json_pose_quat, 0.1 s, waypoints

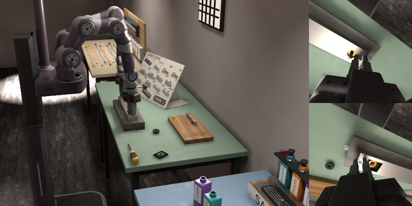R 383 -91 90, 1 3 -100, -53 85 2, 15. L 384 195 91, -1 0 -100, -36 93 0, 15. Base. Camera 19 -2016 938, 23 90 -38, 97 -25 0
{"right": {"position": [0.383, -0.091, 0.090], "rotation": [0.009, -0.277, 0.961, 0.014], "gripper": 0.015}, "left": {"position": [0.384, 0.195, 0.091], "rotation": [0.005, 0.184, -0.983, -0.001], "gripper": 0.015}, "base": [0.000, 0.000, 0.000]}

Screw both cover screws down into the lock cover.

{"right": {"rotation": [0.014, -0.655, 0.756, 0.009]}, "left": {"position": [0.384, 0.194, 0.092], "rotation": [0.002, 0.580, -0.815, -0.002]}}
